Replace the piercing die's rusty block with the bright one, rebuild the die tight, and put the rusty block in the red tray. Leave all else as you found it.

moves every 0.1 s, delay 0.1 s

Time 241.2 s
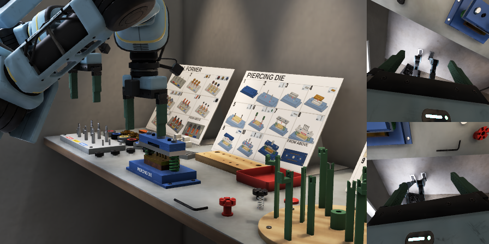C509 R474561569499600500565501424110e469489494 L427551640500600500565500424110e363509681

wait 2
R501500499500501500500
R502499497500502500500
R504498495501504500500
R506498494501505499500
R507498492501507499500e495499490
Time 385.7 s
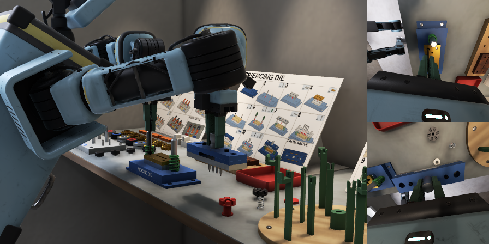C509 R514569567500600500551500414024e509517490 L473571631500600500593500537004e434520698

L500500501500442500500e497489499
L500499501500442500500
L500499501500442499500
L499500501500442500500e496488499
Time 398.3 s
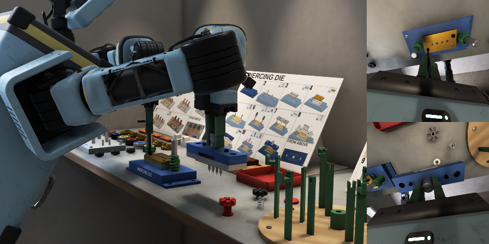C509 R514569567500600500551500414024e509517490 L472573632500600499499499400004e435527699

L500500501500554499500
L500497501500534500500
L499494500500509500500e500494499
L499494500501478500500e499489500
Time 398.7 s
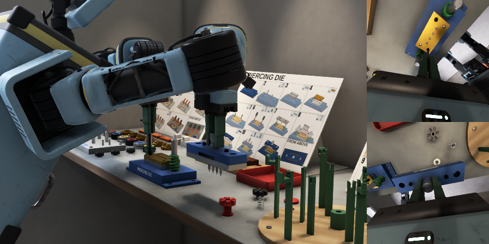C509 R514569567500600500551500414024e509517490 L472573632500600499434499425004e435530699

L499497499501455500500e499490500
L499499499500445500500
L499500499500443499500
L499501499500442500500
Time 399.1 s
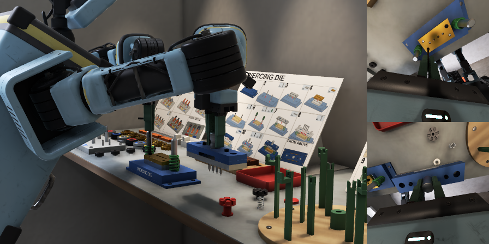C509 R514569567500600500551500414024e509517490 L472571632500600500481500402004e435526699

L499500499499442500500e498490499
L499499499499442500500
L499499499500442499500
L500499499500443500500
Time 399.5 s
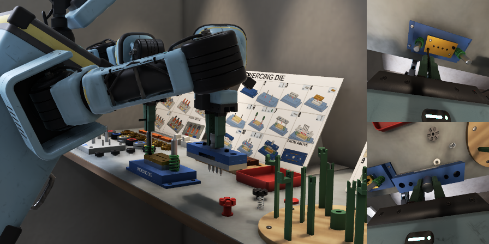C509 R514569567500600500551500414024e509517490 L472572631500600500562500422004e434523699

L500499500500443500500e498490499
L500500500500442500500
L500499500500442500500
L500499500500442500500e498489498
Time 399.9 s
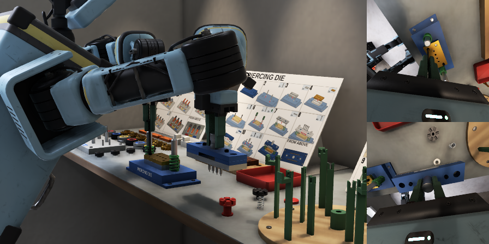C509 R514569567500600500551500414024e509517490 L472572631500600500600500495004e434519698

L500499500500443499500
L500500501500443499500
L500500501500442500500e498490498
L500500501500442500500
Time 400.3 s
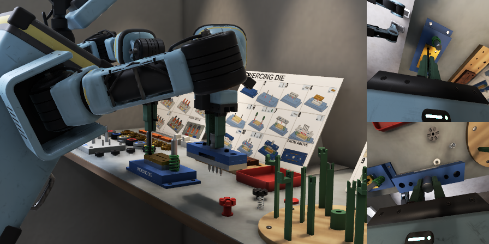C509 R514569567500600500551500414024e509517490 L473571631501600500569500572004e433515698

L500499500500442500500e497488498
L499500501500443500500
L499499501500447500500
L498503501500466500500e498494499
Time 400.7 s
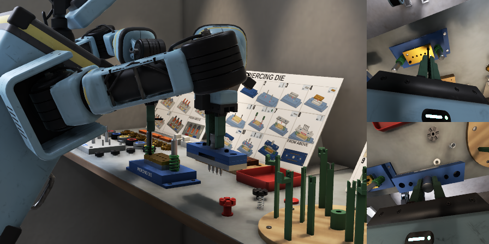C509 R514569567500600500551500414024e509517490 L473572632500600500491500600004e432511697

L499506500500487500500
L499505500
hold
hold
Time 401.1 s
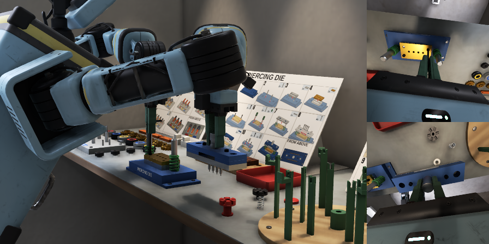C509 R514569567500600500551500414024e509517490 L473573632500600500461500592004e431509697

L499500500500524500500
L499500499500548500500e502508502
L499500499500557500500
L499500499500557500500
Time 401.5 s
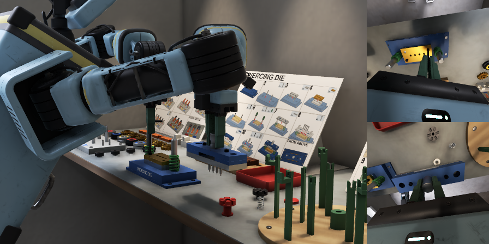C509 R514569567500600500551500414024e509517490 L473573632500600500494500600004e432511697

L499500499500558500500e503511502
L499500500499558500500
L498500500500558500500
L498500500500557500500e501508502
